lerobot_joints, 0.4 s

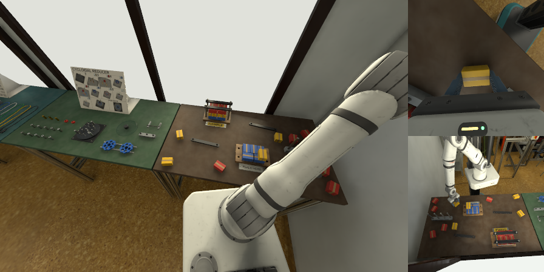R joints 59 34 131 0 15 -87, 260 -334 27, 0 0 -100, -46 89 0, 60. Torso joints 568. Base. Camera -2 143 741, 61 -5 -79, -9 -100 0
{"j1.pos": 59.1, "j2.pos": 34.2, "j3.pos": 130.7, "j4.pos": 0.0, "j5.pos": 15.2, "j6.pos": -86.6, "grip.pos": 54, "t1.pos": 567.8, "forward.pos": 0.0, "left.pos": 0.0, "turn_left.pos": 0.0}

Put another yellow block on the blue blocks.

{"j1.pos": 58.8, "j2.pos": 30.6, "j3.pos": 131.2, "j4.pos": -0.1, "j5.pos": 18.2, "j6.pos": -87.3, "grip.pos": 47, "t1.pos": 567.9, "forward.pos": 0.0, "left.pos": 0.0, "turn_left.pos": 0.0}
